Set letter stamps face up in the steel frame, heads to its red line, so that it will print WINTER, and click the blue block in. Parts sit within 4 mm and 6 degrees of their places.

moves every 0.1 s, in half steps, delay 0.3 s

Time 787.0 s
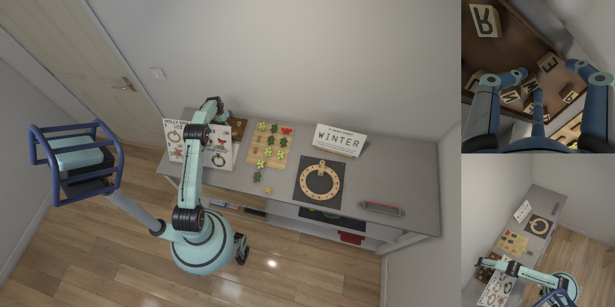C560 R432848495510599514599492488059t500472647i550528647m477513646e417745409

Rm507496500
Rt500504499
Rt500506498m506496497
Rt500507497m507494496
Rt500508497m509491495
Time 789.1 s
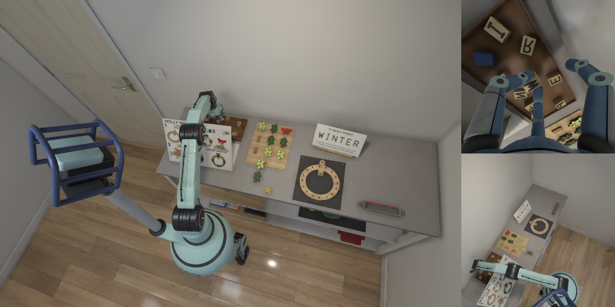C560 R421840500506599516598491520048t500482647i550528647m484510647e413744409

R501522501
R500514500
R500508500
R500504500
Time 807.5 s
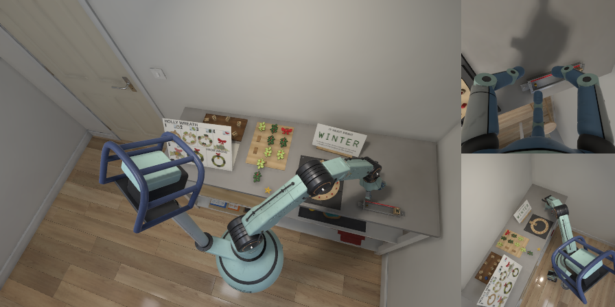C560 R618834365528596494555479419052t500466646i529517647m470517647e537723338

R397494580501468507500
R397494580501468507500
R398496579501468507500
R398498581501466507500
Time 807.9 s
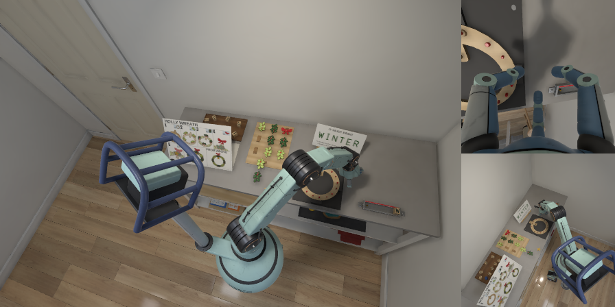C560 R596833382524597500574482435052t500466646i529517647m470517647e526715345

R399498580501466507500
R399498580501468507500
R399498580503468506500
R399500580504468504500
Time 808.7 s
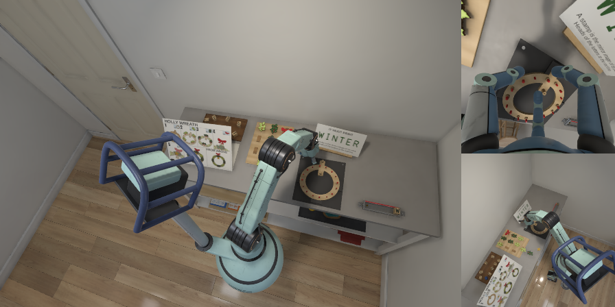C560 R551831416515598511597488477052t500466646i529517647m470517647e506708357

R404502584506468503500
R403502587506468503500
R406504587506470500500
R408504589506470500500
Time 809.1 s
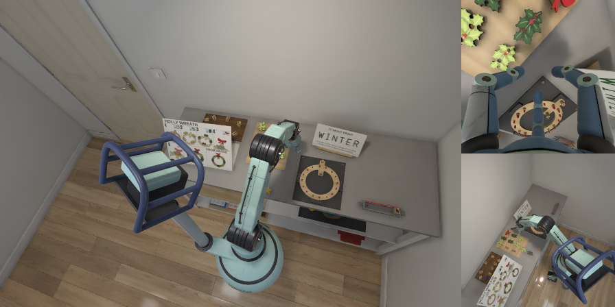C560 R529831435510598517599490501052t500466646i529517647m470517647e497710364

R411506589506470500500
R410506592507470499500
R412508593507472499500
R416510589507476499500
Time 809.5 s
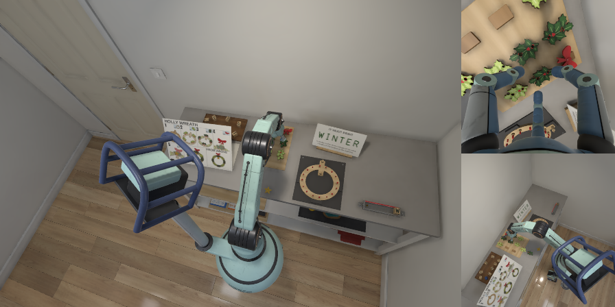C560 R508832454505598522596489524052t500466646i529517647m470517647e488715372

R426514579507480499500
R445514564506484500500
R462516545504490501500
R480516525
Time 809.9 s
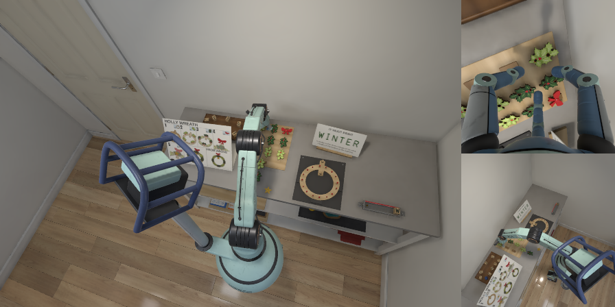C560 R489834473502597526590487542052t500466646i529517647m470517647e480726382

R491510511
hold
hold
hold
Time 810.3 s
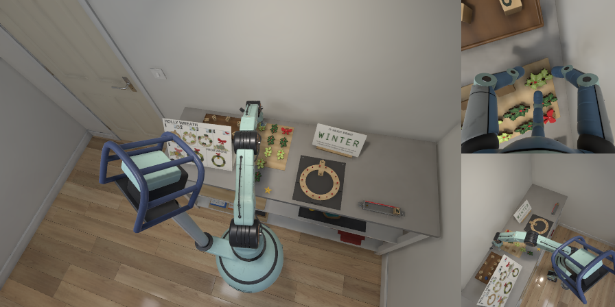C560 R482838482500596528587486547052t500466646i529517647m470517647e476735387

B500501500
B500503500
B500507500
B500511500
B500514500
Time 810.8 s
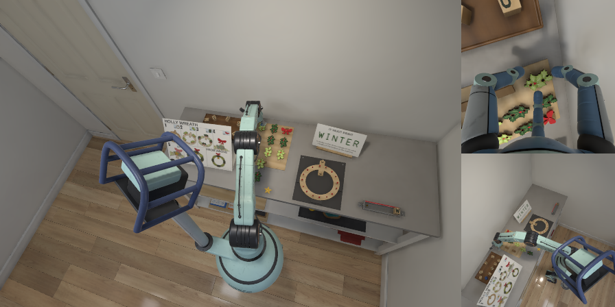C560 R482838482500596528587486547052t500466646i529517647m470517647e476735387

B500518500
B500521500
B500524500
B500526500
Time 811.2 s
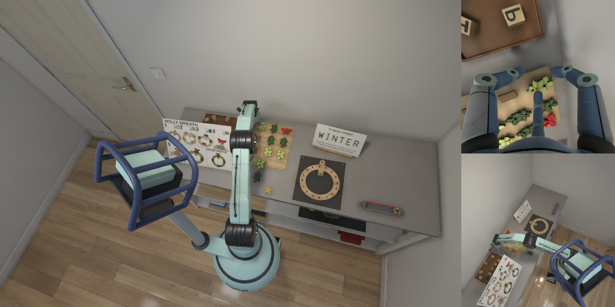C560 R477838483500596528587486547052t500466646i529517647m470517647e472735388

B500529499
B500531499
B500533500
B500535500
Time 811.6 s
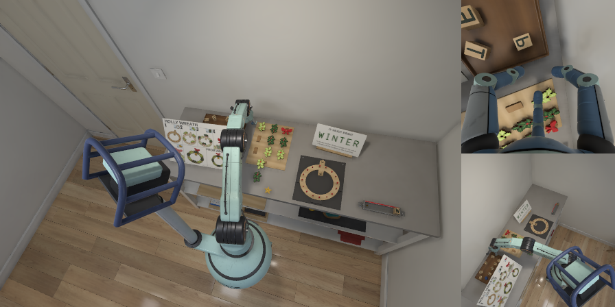C560 R467838486500596528587486547052t500466646i529517647m470517647e462735391

B500537500
B500538500
B500538500
B500538499
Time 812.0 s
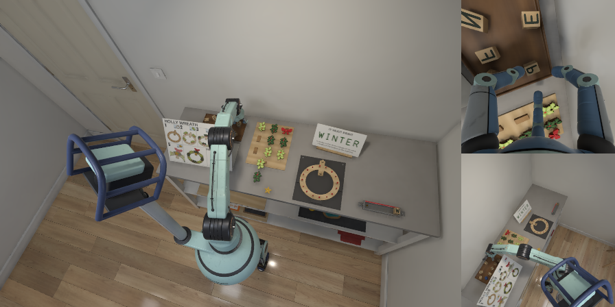C560 R453838491500596528587486547052t500466646i529517647m470517647e449735395

B500537499
B500537500
B500538500
B500536500
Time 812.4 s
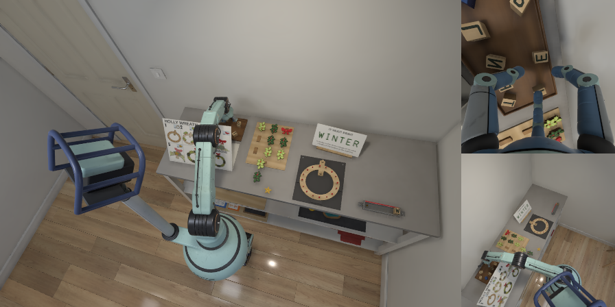C560 R437838495500596528587486547052t500466646i529517647m470517647e432735400

B500535500
B500533500
B500531500
B500529500
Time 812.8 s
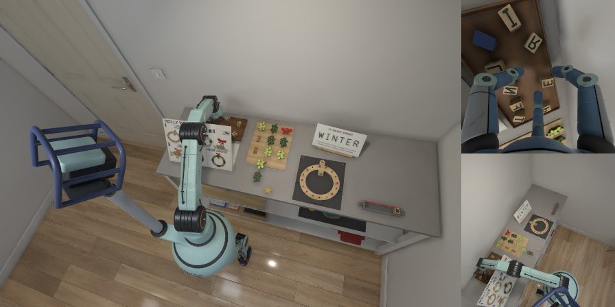C560 R421838500500596528587486547052t500466646i529517647m470517647e417735405

B499526499
B499524499
B500521500
B500517500
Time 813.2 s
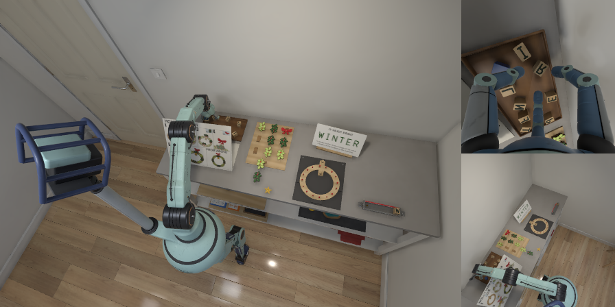C560 R408838504500596528587486547052t500466646i529517647m470517647e404735409

B500514500
B500511500
B500507500
hold
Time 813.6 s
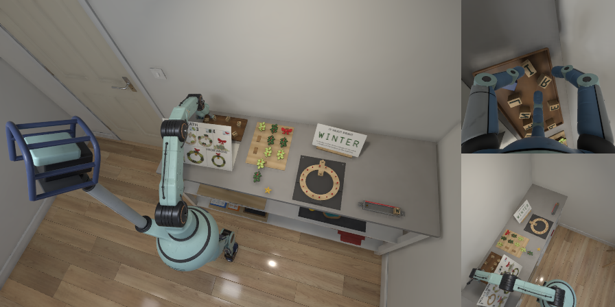C560 R400838506500596528587486547052t500466646i529517647m470517647e395735411

hold
hold
hold
hold
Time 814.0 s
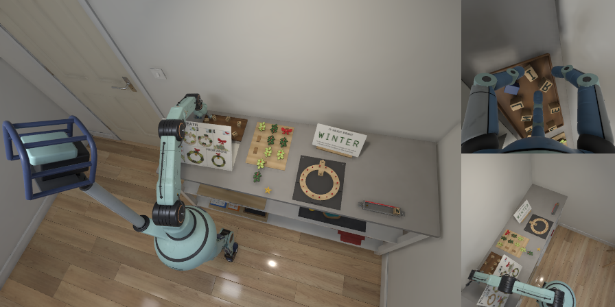C560 R397838507500596528587486547052t500466646i529517647m470517647e391735412

R501516504
R503530509
R501532507
R500526503
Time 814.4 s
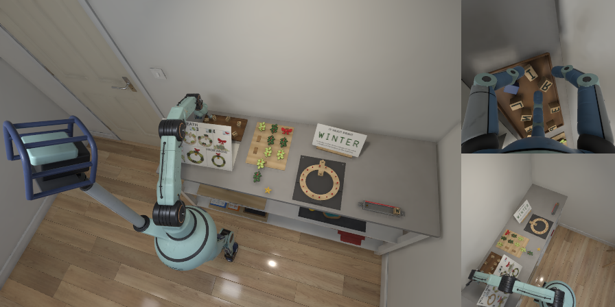C560 R398838507500596528587486547052t500466646i529517647m470517647e392735412

R500524500
R500520500
R500516500
R500510500
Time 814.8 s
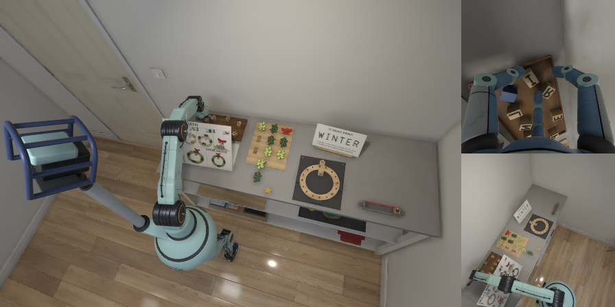C560 R398845508500596528587486547052t500466646i529517647m470517647e392740414

hold
R500500500
hold
hold
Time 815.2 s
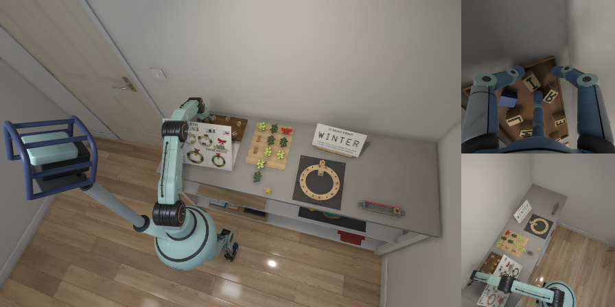C560 R398848508500596528587486547052t500466646i529517647m470517647e392742415

Rt500511500i507504500m510494500
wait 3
Rt500504500m504497499
Rt500505500m506496498
Rt500506499m507494497
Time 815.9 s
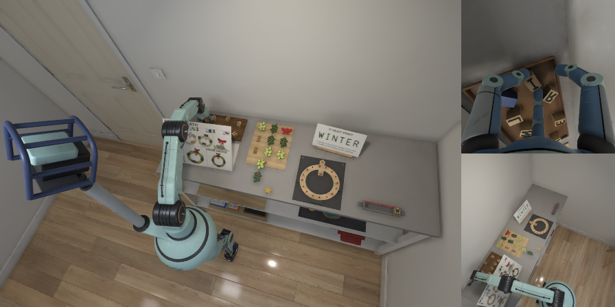C560 R398848508500596528587486547045t500475647i535520647m478513647e392742415

Rt500507498m508492496
Rt500507497m508490495
Rt500507496m507489494
hold
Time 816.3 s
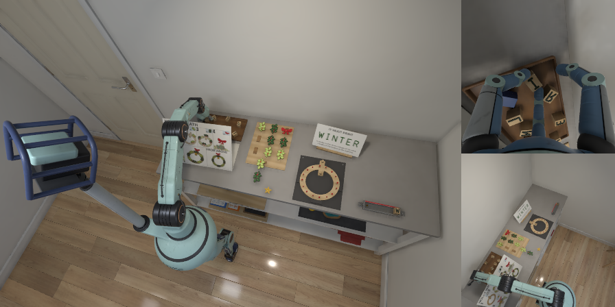C560 R398847508500596528587486547044t500477648i536521647m480514647e392742415

hold
R500476500
R507452496500502500500
R540444478499510501500
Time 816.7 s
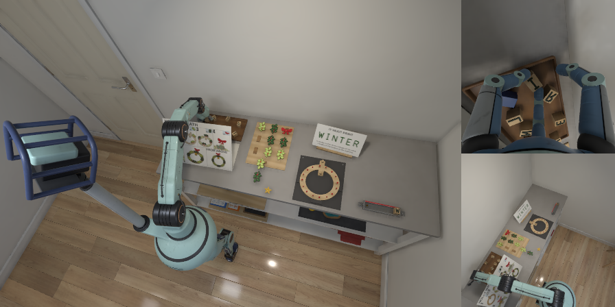C560 R398848508500596528587486547043t500476647i536521647m481513646e392742415

R577450459497522503500
R603462448497530503500
R611474443497532503500
R614480443496534504500
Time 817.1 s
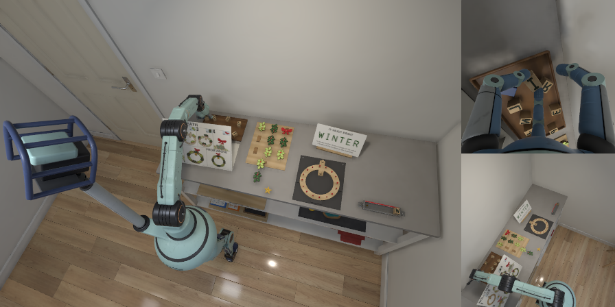C560 R402839506501596528589486544043t500476646i536521647m480512646e393736412

R614482443496536504500
R614484443496538501500
R612486440497538500500
R610486439499538501500
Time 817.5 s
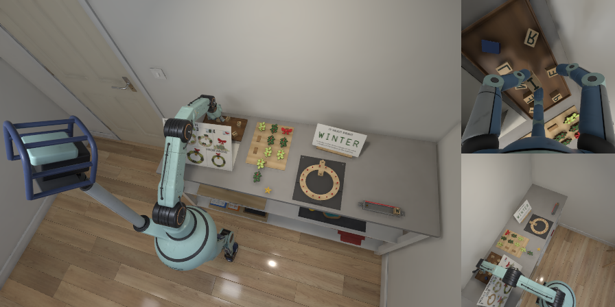C560 R425833494505597526597490521043t500476646i536521647m480512646e404727405

R613488436499540501500
R612490434499540501500
R609490431500540500500
R603492426500540500500
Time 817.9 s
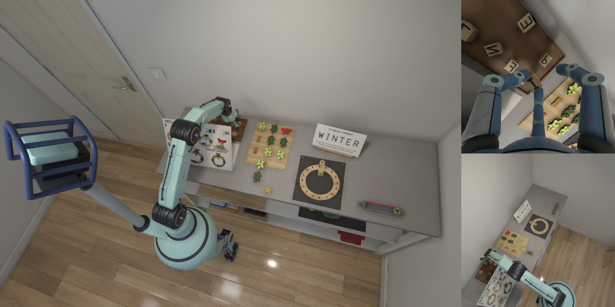C560 R450829481510597522599492493043t500476646i536521647m480512646e414722398

R602494421500540500500
R599494419501538499500
R596496416501538499500
R594496410501536499500
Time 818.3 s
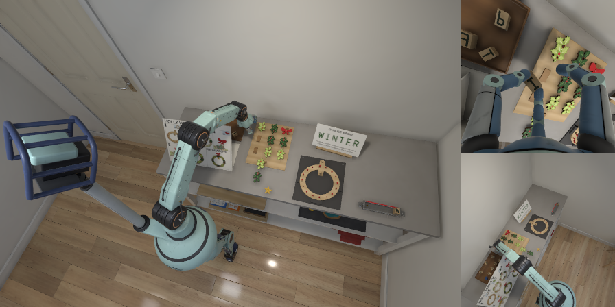C560 R475827466515597518593493463043t500476646i536521647m481512646e424720392

R590498406501534499500
R584498403503534497500
R583498398503532497500
R580500396503530497500
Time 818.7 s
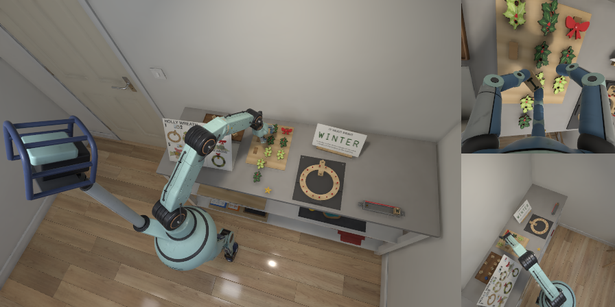C560 R496826447520597515578494438043t500476646i536521647m481512646e432719383

R576502394503530497500
R573504391503528497500
R572504390504526499500
R569504390504524499500
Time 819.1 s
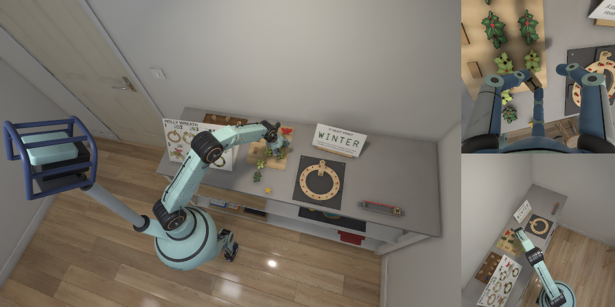C560 R515826425524596512561495421043t500476646i536521647m481512646e440717374

R567504385503524497500
R565506382503522497500
R563510384503520497500
R560512384501520499500
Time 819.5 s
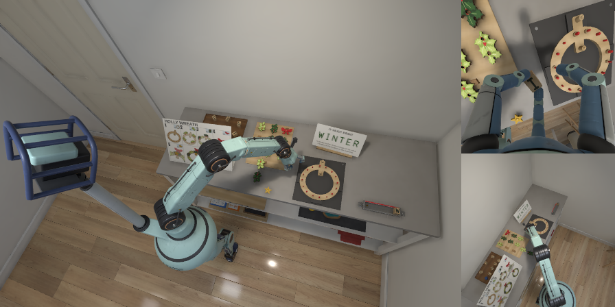C560 R531827401527596510544497410043t500476646i536521647m481512646e447717363

R557514387501518499500
R549516401500512497500
R540518420500508497500
R527518447
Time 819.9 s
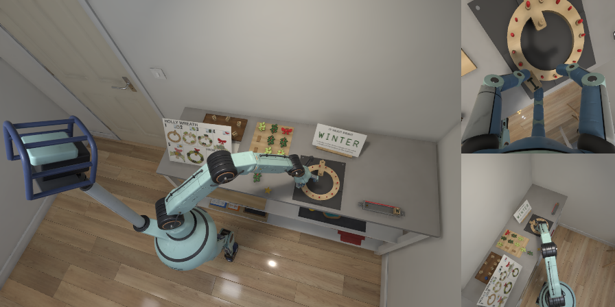C560 R545829375530595508529499404043t500476646i536521647m481512646e455720352

R515518469
R506510489499502499500
hold
R500500500
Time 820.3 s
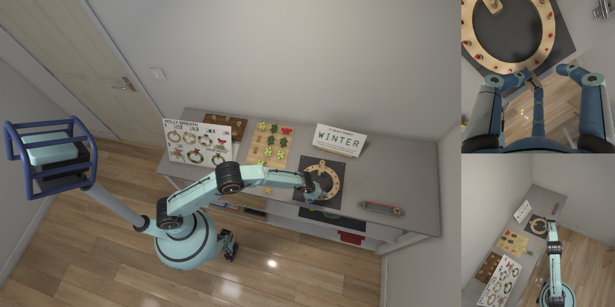C560 R553833357531595507522500403043t500476646i536521647m481512646e461725344

hold
hold
hold
B500499500
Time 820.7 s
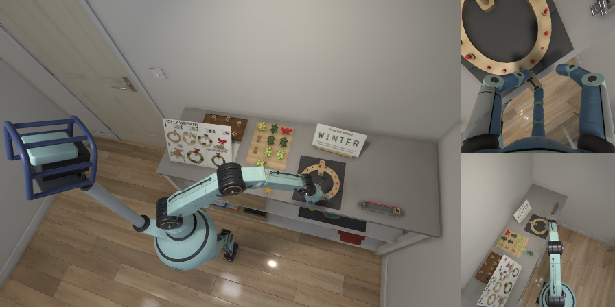C560 R554834356532595506522499402043t500476646i536521647m481512646e461726343

B500496500
B500493500
B500489500
B500485500
B500481500
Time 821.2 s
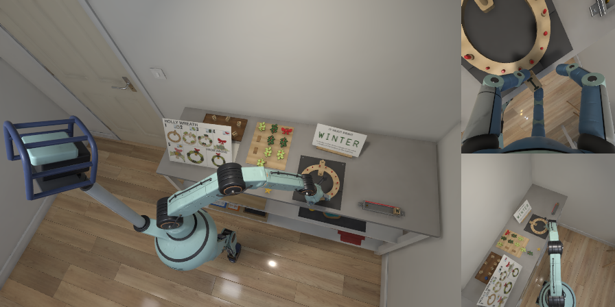C560 R555834356532595506522499402043t500476646i536521647m481512646e462726343

B500478501
B500475501
B501472500
B501470500
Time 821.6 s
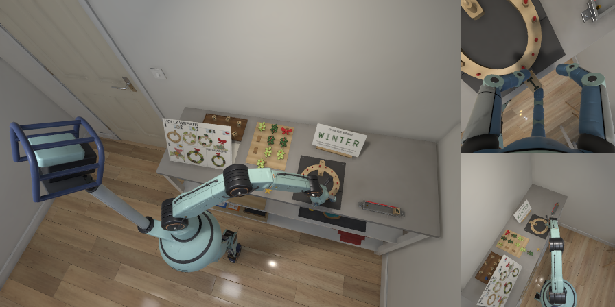C560 R562834354532595506522499402043t500476646i536521647m481512646e468726341

B500468501
B500465501
B500464500
B500463500
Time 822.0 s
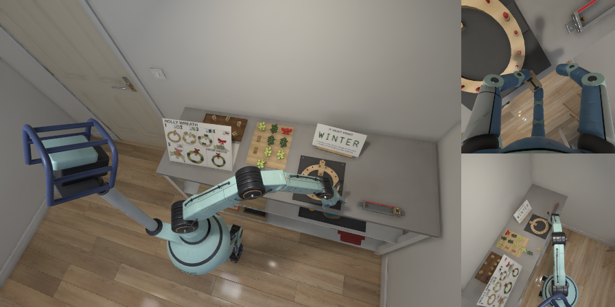C560 R574834351532595506522499402043t500476646i536521647m481512646e479726338

B500462501
B501462501
B501461501
B500462500
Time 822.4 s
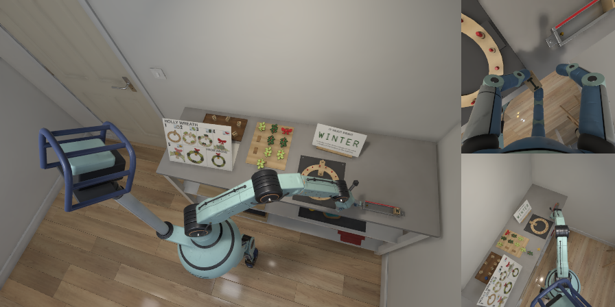C560 R590834346532595506522499402043t500476646i536521647m481512646e495726334

B500463500
B500465501
B500466501
B501469501
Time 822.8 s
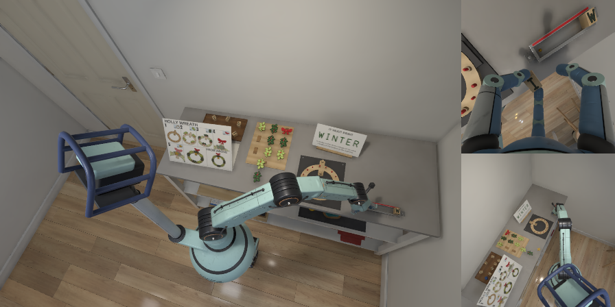C560 R606834342531595506522499402043t500476646i536521647m481512646e511726329

B501471500
B500473500
B500475500
B500478501
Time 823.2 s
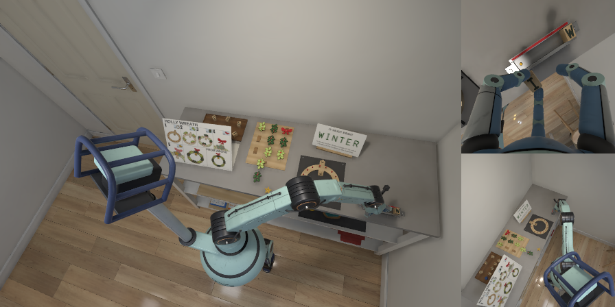C560 R620834339531595506522499403043t500476646i536521647m481512646e525726326

B500482501
B500487500
B500490500
B500493500
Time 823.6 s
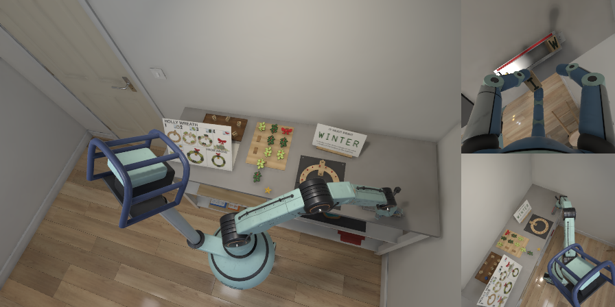C560 R630834336531595506523499403043t500476646i536521647m481512646e536726323

hold
hold
hold
hold
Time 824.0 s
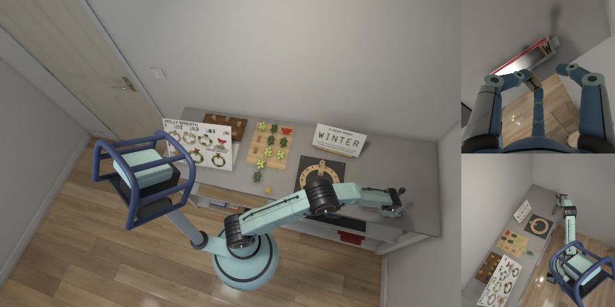C560 R633834335531595506523499403043t500476646i536521647m481512646e540726321

hold
R517502506
R531502512503502500500
R534504512504502499500
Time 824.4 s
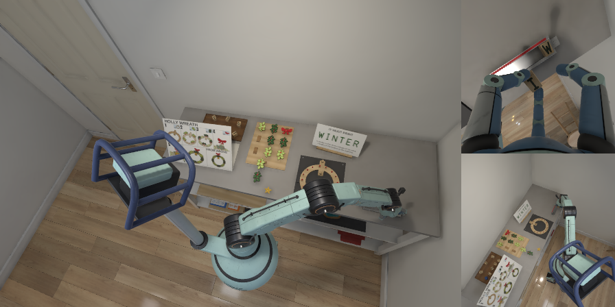C560 R633834335532595506523499403043t500476646i536521647m481512646e540726321

R529506510504502499500
R527510510504502499500
R524514508504502499500
R520520506504502496500
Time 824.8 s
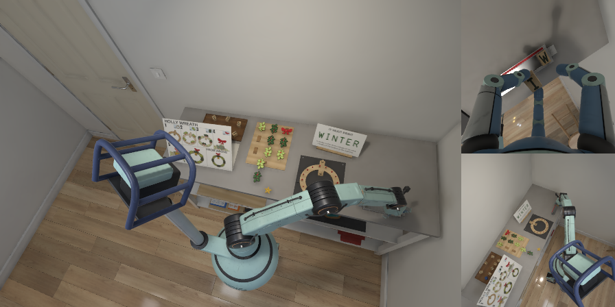C560 R639835337532595508522501402043t500476646i536521647m481512646e543731322

R515530505
R508534503501500499500
R503534503
R500526500
